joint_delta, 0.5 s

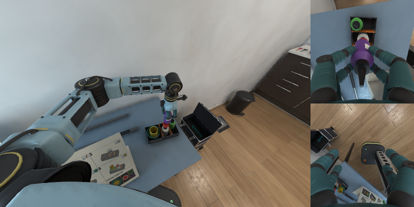R joints 70 133 -54 128 -66 98 -2, 220 -472 1194, 0 0 -100, -100 -6 0, 88, tips 19 -52 131, 19 52 131, -19 52 131, -19 -52 131. L joints 80 25 -86 90 -99 89 -80, 482 61 1015, 0 0 -100, -82 -57 0, 23, tips 19 19 130, 19 -20 130, -19 -19 130, -19 19 130. Torso joints 800. Base. Head 18 48. Camera 128 23 1498, 63 21 -74, 31 -95 0

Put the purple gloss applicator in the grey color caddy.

R501500501501501500501501t500500500i500499500m500500500r500500500 L494393492409490487507485t500491497i500516494m500515494r500486494 B500500500
